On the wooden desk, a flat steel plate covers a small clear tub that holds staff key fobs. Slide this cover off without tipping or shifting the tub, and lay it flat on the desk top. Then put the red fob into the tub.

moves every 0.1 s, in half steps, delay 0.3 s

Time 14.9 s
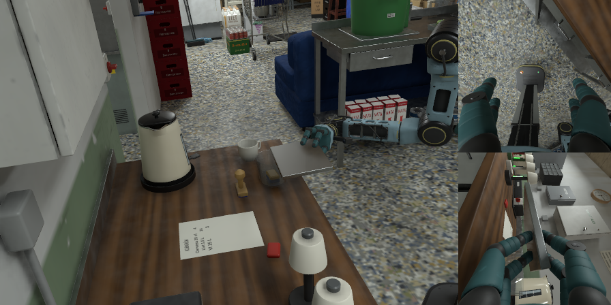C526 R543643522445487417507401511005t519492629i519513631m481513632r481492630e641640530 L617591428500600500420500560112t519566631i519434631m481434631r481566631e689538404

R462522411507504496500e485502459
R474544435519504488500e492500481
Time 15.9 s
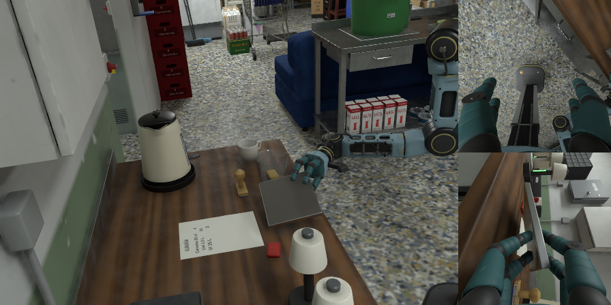C526 R533655497441507419496400495005t519492629i519513631m481513632r481492630e638641522 L617591428500600500420500560112t519566631i519434631m481434631r481566631e689538404

R504510501530500480500t500498500i500502500m500502500r500498500
R504512501534500475500t500497500i500504500m500504500r500497500
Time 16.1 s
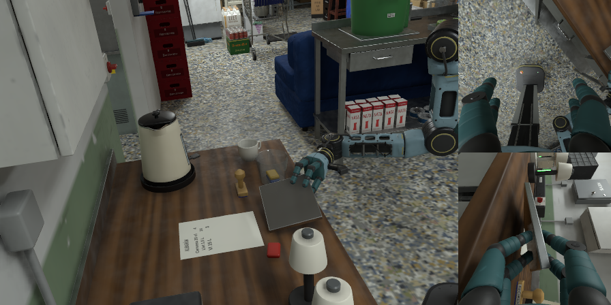C526 R533657497442510419494401492005t519492629i519513631m481513632r481492630e638641522 L616591428500600500420500560112t519566631i519434631m481434631r481566631e689538404

R502512499538500474500t500500499i500501500m500501500r500500499
R502510499539500471500t500499499i500503500m500503500r500499499
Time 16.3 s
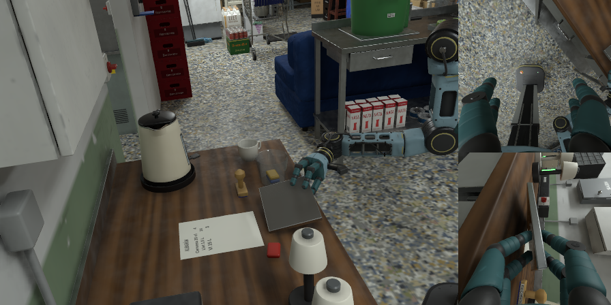C526 R533659497442519420489402485008t519490630i519514632m481514632r481490631e639640525 L617591428500600500420500560112t519566631i519434631m481434631r481566631e689538404

R502508499541500471500t500484500i500513499m500514499r500485499e477500522
R502504499541500471500t500474500i500518499m500518499r500475499
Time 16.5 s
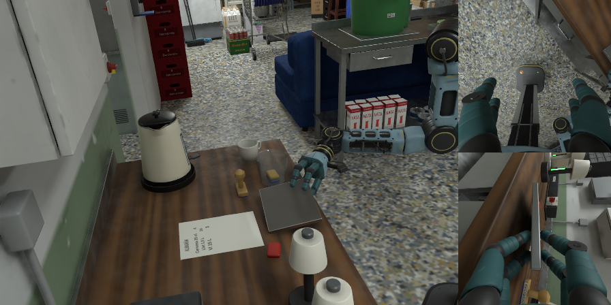C526 R533660497444531423482405475012t519487630i519516632m481516632r481487631e639640527 L617591428500600500420500560112t519566631i519434631m481434631r481566631e689538404

R499500498541500471500t500474500r500474499
R499496498541500471500t500482499r500481498
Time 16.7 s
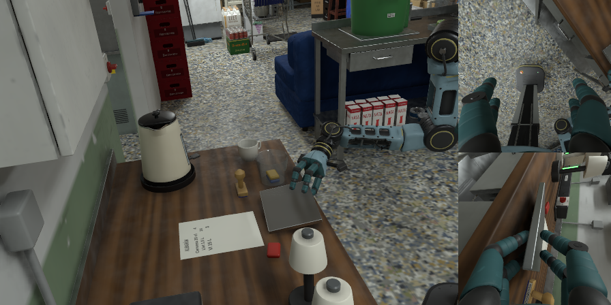C526 R533662497447543427474410465015t519486630i519517632m481517632r481486631e638640529 L617591428500600500420500560112t519566631i519434631m481434631r481566631e689538404

R500502500541500471500t500485499r500485499
R503506503541500471500t500487499i500501500
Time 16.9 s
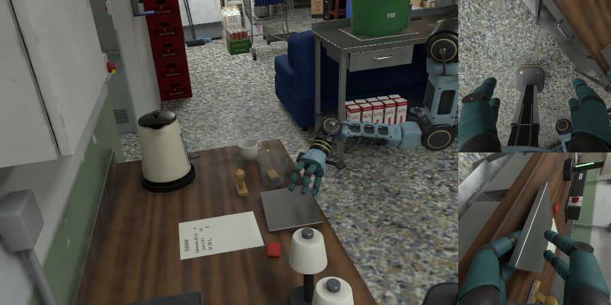C526 R533662497451556433467417455042t519471630i519528631m481529631r481471630e635640531 L617591428500600500420500560112t519566631i519434631m481434631r481566631e689538404

R504506505537500472500t500493501i500499500m500498500r500494501
R505506509534500475500t500504501i500493499m500493499r500506501
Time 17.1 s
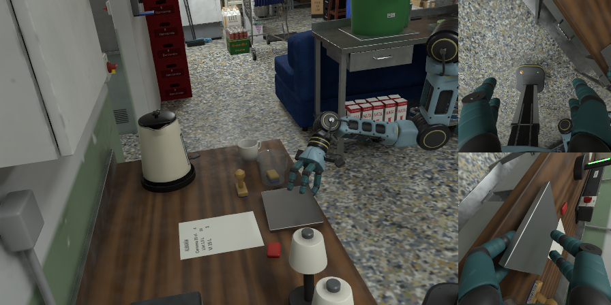C526 R533662497455564438462423448051t519466630i519533631m481533631r481466630e633640531 L617591428500600500420500560112t519566631i519434631m481434631r481566631e689538404

R510506512526500482500t500510501i500487498m500487498r500514500
R514502519515500489500t500514499i500481496m500481496r500521498
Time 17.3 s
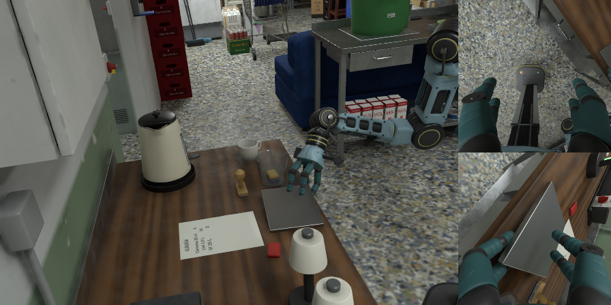C526 R533662497462576448455435438055t519462629i519534631m481534631r481462629e626639533 L617591428500600500420500560112t519566631i519434631m481434631r481566631e689538404

R520498523t500508499i500490498m500490498r500513499
R525494528t500507499i500493499m500494499r500508499
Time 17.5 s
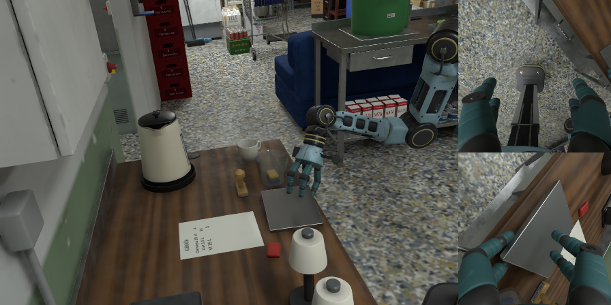C526 R533663498468584455450445433050t519465630i519531630m481530631r481465630e623639534 L617591428500600500420500560112t519566631i519434631m481434631r481566631e689538404

R526496530502498499500t500502501i500501501m500499501r500503500
R526496530i500502502r500500501
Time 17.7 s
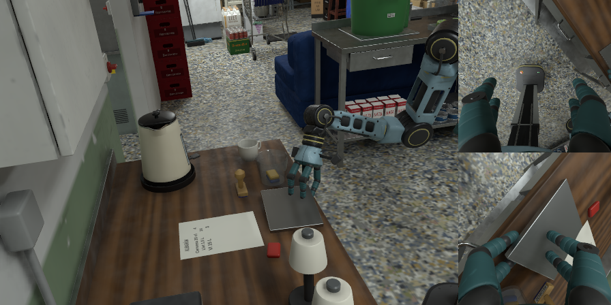C526 R534664499470586459449449431031t519473630i519520628m481521629r481475630e623639535 L616591428500600500420500560112t519566631i519434631m481434631r481566631e689538404

R520496525t500493501i500512502m500511502r500493501
R513498515t500490501i500516502m500515502r500487501
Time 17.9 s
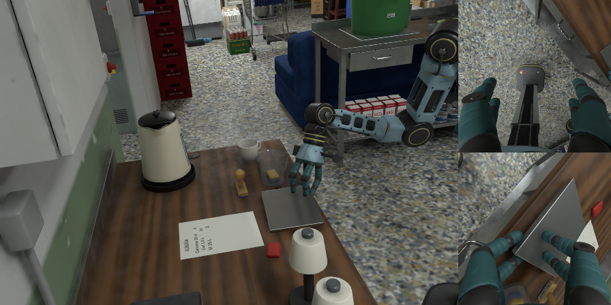C526 R536663502470586459449450430026t519475629i519517628m481519628r481478629e625639537 L617591428500600500420500560112t519566631i519434631m481434631r481566631e689538404

Rr500489501
Ri500508501
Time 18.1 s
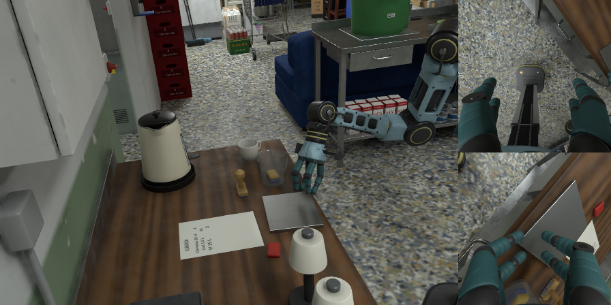C526 R538663504471587460449450430027t519476630i519519629m481519629r481478630e627638538 L617591428500600500420500560112t519566631i519434631m481434631r481566631e689538404

hold
hold
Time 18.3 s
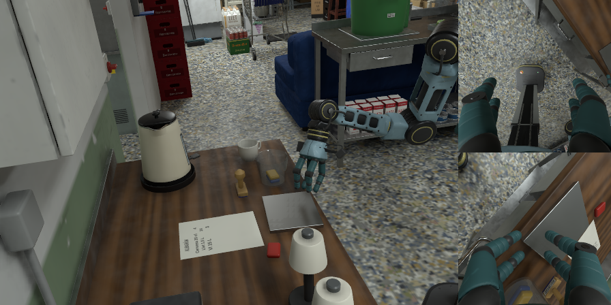C526 R539663505471587460449450430039t519471631i519526630m481526630r481473630e627638538 L617591428500600500420500560112t519566631i519434631m481434631r481566631e689538404

R503488503501494504500t500501500i500499500r500501500
R505480503502484508500i500499500r500501500
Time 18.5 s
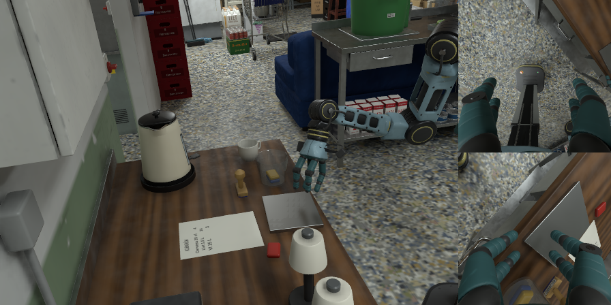C526 R539663505471587460449450430051t519466631i519534631m481533631r481467631e627638538 L617591428500600500420500560112t519566631i519434631m481434631r481566631e689538404

R505468503504472511500
R504462499507464515500
